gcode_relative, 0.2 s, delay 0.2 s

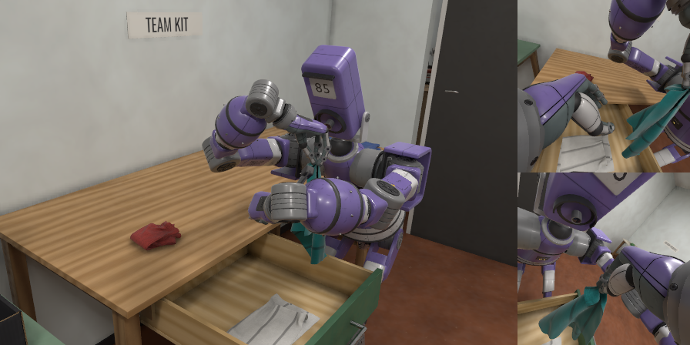R 358 39 1122, -20 16 -97, -74 63 25, 0, tips 11 42 124, 21 49 125, 3 53 127, -13 47 122. L 520 41 1026, -76 -5 -65, -7 100 0, 41, tips 15 -19 124, 21 -75 125, 4 -75 125, -12 -76 122. Base. Camera 1343 557 1491, -77 -54 -35, -58 81 3

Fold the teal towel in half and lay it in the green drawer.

T2 G91 G1 X-12.7 Y7.0 Z-11.4 A0.0 B2.3 C-2.1 S35.4
T2 M100 (middle) 0.0 1.0 0.4
